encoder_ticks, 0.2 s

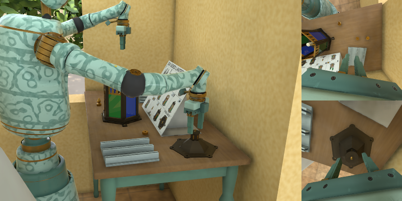R joints 75 44 -64 64 106 -109 -66, 589 -391 868, 1 0 -100, 89 45 0, 62. L joints 109 52 -79 90 151 -140 -121, 516 318 1101, -1 0 -100, 56 83 0, 17. Torso joints 293. Base. Camera -42 -1388 1336, 38 88 -29, 92 -39 2
2903,2552,1318,2773,3254,807,1297,62,3289,2636,1148,3068,3761,453,677,17,293,0,0,2048

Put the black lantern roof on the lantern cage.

2887,2545,1321,2760,3233,833,1278,62,3289,2636,1148,3069,3761,453,677,17,293,0,0,2048
